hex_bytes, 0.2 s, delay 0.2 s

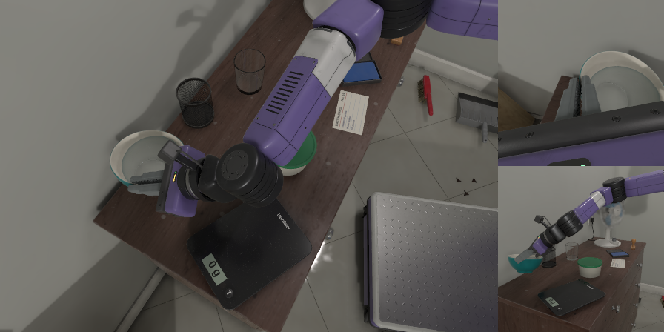R -202 580 252, -80 57 19, 12 -16 98, 6. Camera 714, 1 89 45, 100 -1 0

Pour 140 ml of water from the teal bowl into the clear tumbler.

7647938757AA7D4777FFF
